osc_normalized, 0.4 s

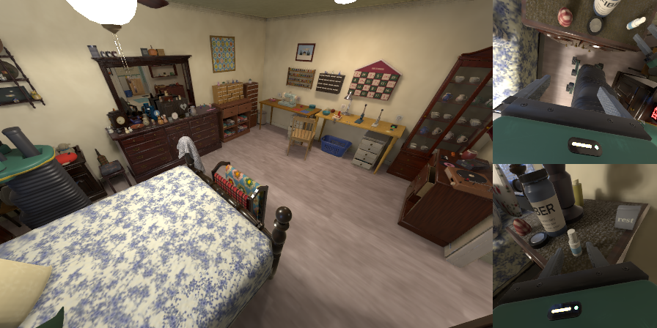R 496 -47 93, 60 66 -45, 74 -67 0, 53. L 286 206 335, 0 0 -100, 0 -100 0, 110. Base. Camera -676 2420 1204, -57 -58 -58, -71 70 1

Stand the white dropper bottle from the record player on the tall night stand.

[-0.094, -0.108, 0.362, 0.000, 0.000, 0.000, 0.04, -0.002, -0.002, 0.001, 0.000, 0.000, 0.000, -1.00, 0.000, 0.000, 0.000]
